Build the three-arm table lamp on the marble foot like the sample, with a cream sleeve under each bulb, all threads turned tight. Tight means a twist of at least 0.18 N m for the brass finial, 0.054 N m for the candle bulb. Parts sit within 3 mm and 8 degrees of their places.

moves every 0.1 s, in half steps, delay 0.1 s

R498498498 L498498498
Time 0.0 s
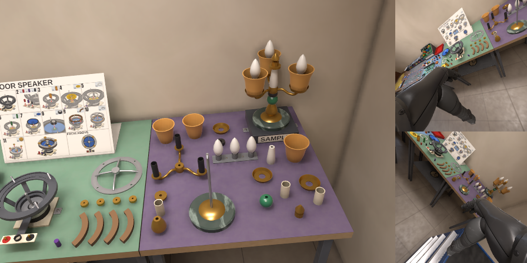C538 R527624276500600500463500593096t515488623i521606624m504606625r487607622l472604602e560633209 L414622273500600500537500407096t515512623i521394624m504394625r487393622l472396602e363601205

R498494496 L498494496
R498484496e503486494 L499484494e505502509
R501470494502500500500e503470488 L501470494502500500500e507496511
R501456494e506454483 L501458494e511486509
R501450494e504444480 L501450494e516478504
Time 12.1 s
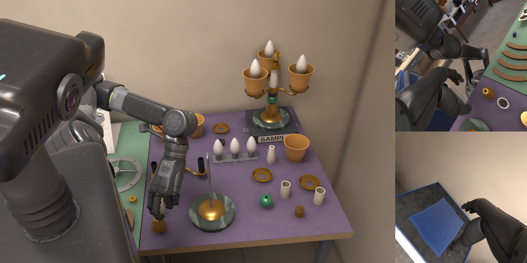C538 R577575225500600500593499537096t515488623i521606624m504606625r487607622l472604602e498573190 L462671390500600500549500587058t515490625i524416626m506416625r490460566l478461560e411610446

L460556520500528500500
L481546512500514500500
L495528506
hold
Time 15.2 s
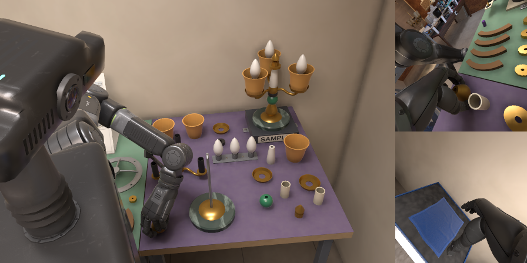C538 R577575225500600500593499537096t515488623i521606624m504606625r487607622l472604602e498573190 L456697394501600500562500578042t515481625i524424625m506425625r490460566l479461560e412620444

Lt501486498i499508499m500508499
Lr500500497l501500497
L500490502t501488498m500508498r500500497l501500497
L502470502r500500497
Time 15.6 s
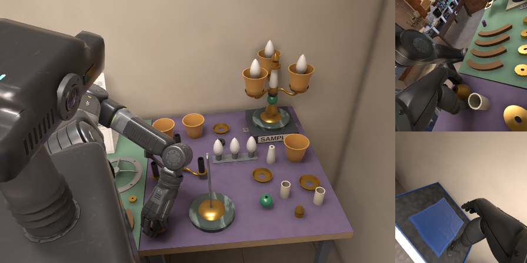C538 R577575225500600500593499537096t515488623i521606624m504606625r487607622l472604602e498573190 L456697394501600500562500578037t515479624i523427625m506426625r490460562l479461556e412620444

L506444503500498500500r500500497l500500498
L515420506500490500500r500500497l500500498
L525406509500484502500
L535398512500478502500
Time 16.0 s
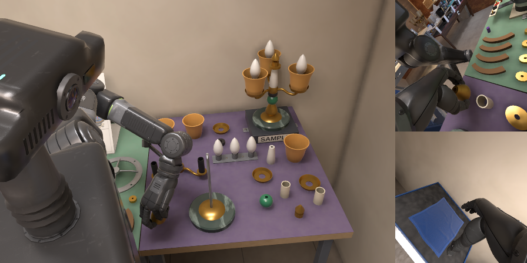C538 R577575225500600500593499537096t515488623i521606624m504606625r487607622l472604602e498573190 L458682394500600500557500582037t516479624i523427625m506427625r491460558l479461553e411612446

L543394515500472500500t500488497r500499498l500499499
L545396515500470500500
L545394515500470500500
L545396515500472500500r499499499l500499499
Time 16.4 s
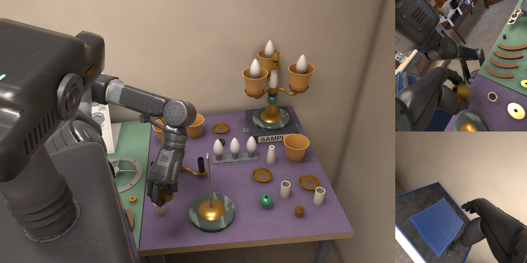C538 R577575225500600500593499537096t515488623i521606624m504606625r487607622l472604602e498573190 L467661397500600500540499591036t516478624i523428625m506427625r491459557l479460552e410606446

L543394515500470500500
L545394515498470500500
L548400517498470500500r500498499l500499499e536512506
L560408521500470502500e557528510
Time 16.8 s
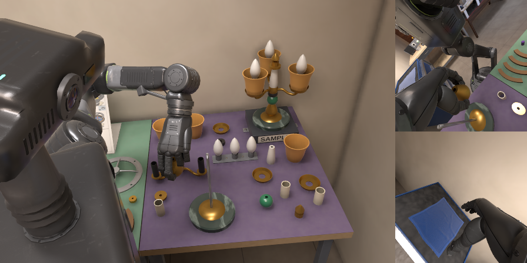C538 R577575225500600500593499537096t515488623i521606624m504606625r487607622l472604602e498573190 L475640400501600500521500598036t516478624i523428625m506427625r490458556l478459551e413606447

L574430524500470502500e573534510
L588462528500470500500
L584494527500476500500
L556514518500484500500
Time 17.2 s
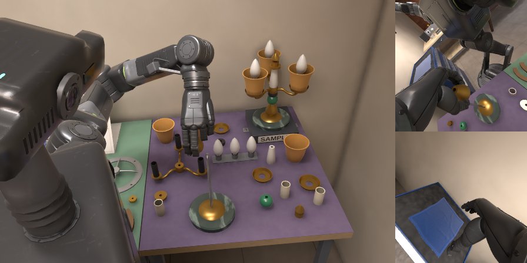C538 R577575225500600500593499537096t515488623i521606624m504606625r487607622l472604602e498573190 L491631405500600500501500600036t516478624i523428625m506427625r490457556l478458550e428613448

L527520509
L508514503
L500504502
hold
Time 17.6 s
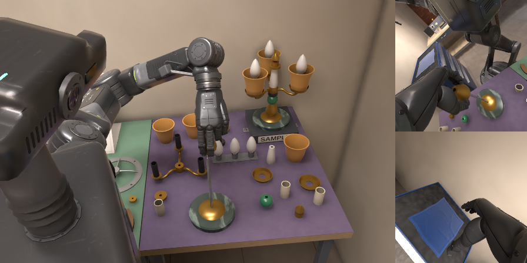C538 R577575225500600500593499537096t515488623i521606624m504606625r487607622l472604602e498573190 L495634406500600500498500600036t516478624i523428625m506427625r490457556l478458550e430615448

hold
hold
L500504502
L500508502
L498510500
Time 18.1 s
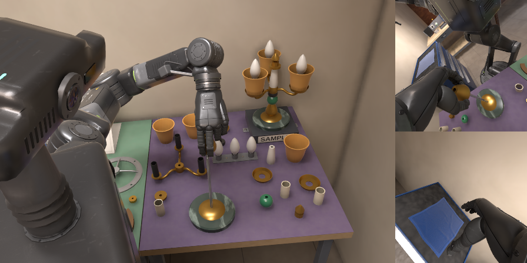C538 R577575225500600500593500537096t515488623i521606624m504606625r487607622l472604602e498573190 L495634406500600500498500600036t516478624i523428625m506427625r490457556l478458550e430615448

L498510500
L500510500
L500512502
L502512502
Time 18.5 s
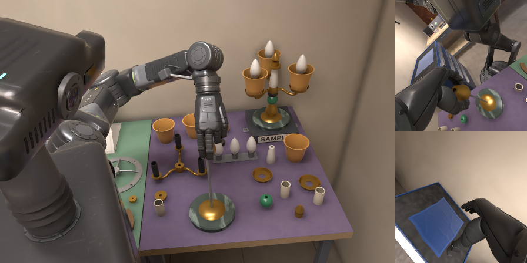C538 R577575225500600500593499537096t515488623i521606624m504606625r487607622l472604602e498573190 L494637405500600500498500600036t516478624i523428625m506426625r490457556l478458550e429615448

L502510502
hold
hold
hold
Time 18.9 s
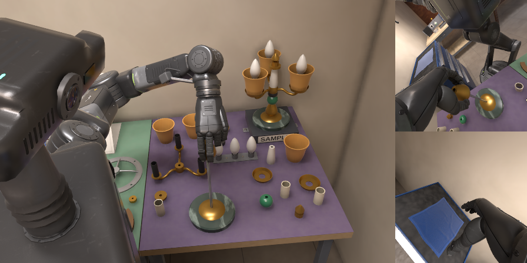C538 R577575225500600500593499537096t515488623i521606624m504606625r487607622l472604602e498573190 L494638405500600500498500600036t516478624i524428625m506426625r490457556l478458550e428616448

L500514502500498502500t499490498i500504499
L502530502499498506500t499492499i500503499m500506498
L504540502500500518500t498493499
L506542503499500528500t499494499i500502500m500505499
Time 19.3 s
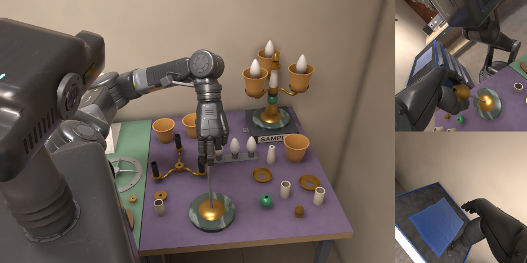C538 R577575225500600500593499537096t515488623i521606624m504606625r487607622l472604602e498573190 L494643405495600500497500600036t515479624i524428625m506426625r490457556l478458550e429618447

L510546503500500536500r500500501l500500501
L510550503500500538500t500494499i500501500
L510554503500500536500t500495500l501500501
L508556503499500532500r500501501
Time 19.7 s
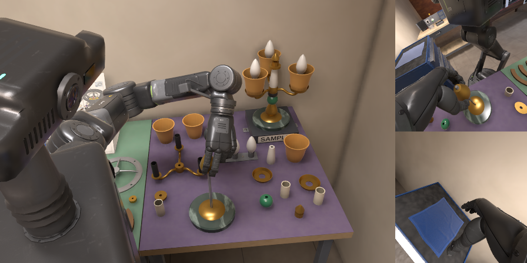C538 R577575225500600500593499537096t515488623i521606624m504606625r487607622l472604602e498573190 L495653406470595499497500600037t515478624i524427625m506426625r490457556l478458551e440624445

L504566502500500520500l501501501
L502578502t499495499
L500584502
L500584502r500500501l500500501
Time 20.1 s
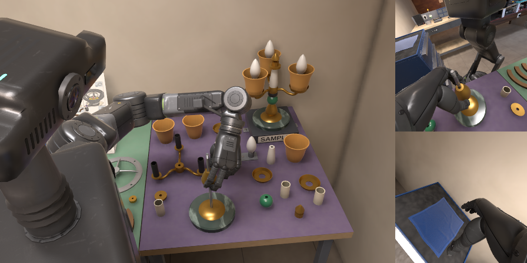C538 R577575225500600500593499537096t515488623i521606624m504606625r487607622l472604602e498573190 L495668405461592499497500600037t515479625i524427625m506426625r490458557l479459552e442631443

L500582502t500495499
L502580502m500504499e499522490
L502570502e501518492
L502556502
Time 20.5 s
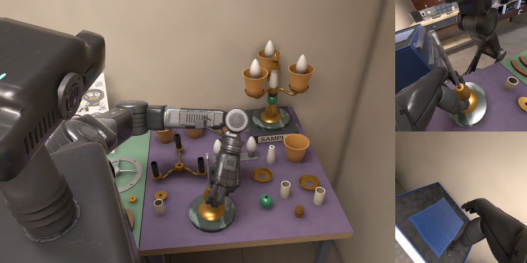C538 R577575225500600500593499537096t515488623i521606624m504606625r487607622l472604602e498573190 L495684405461592499497500600037t515479625i524427625m506426625r490458558l478459553e442635441

L500536502
L500520502
L502508502
hold
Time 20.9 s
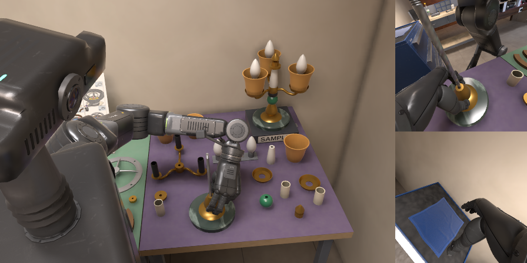C538 R577575225500600500593499537096t515488623i521606624m504606625r487607622l472604602e498573190 L495690405461592499497500600037t515479625i524427625m506426625r490458558l478459553e442637440

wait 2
L500500502t500498500i499501500m500502500
L500502502t500499500i500500501m500501500
Lt500501500i500499500m500499500
Lt500502500i500498500m500498500
L500500502t500503500i500498500m500498500
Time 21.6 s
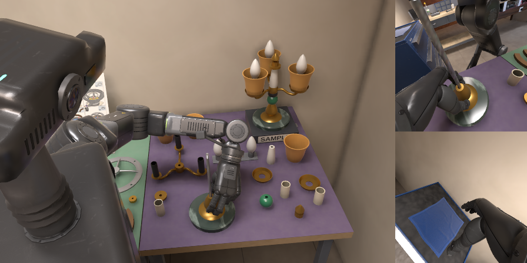C538 R577575225500600500593500537096t515488623i521606624m504606625r487607622l472604602e498573190 L495690406462592499497500600040t516480625i525425626m506425626r490458558l478459553e442637440

L502496502t500503500i500497500m500497500
L508480503t500508500i500492500m500492500r500500502l500500502
L518460502t500508500
L536444504498500496500i499495500
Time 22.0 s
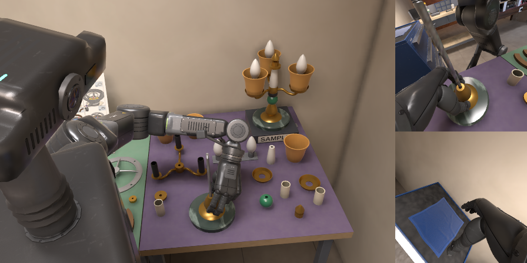C538 R577575225500600500593500537096t515488623i521606624m504606625r487607622l472604602e498573190 L496688406462592499497500600052t515486625i524419626m506419626r490458559l478459554e443637440

L556442506499500490500r500500502l500500502
L579462511500500480500
L595486514501500472500r500500502l501502503
L603500515502500466500r500500502l501502503
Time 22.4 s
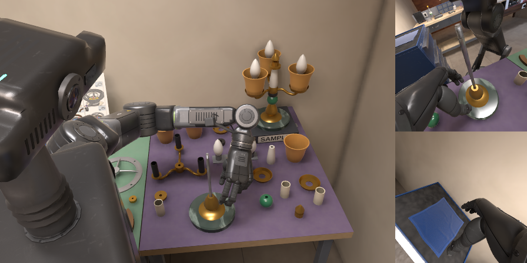C538 R577575225500600500593500537096t515488623i521606624m504606625r487607622l472604602e498573190 L509679407471596499497500600059t515490625i524416626m506416626r490458562l478459556e452636439

L601504517502500464500l501501503
L597508516502500466500r500500502
L585514515501500470500e542500482
L555524508500500480500r500501501
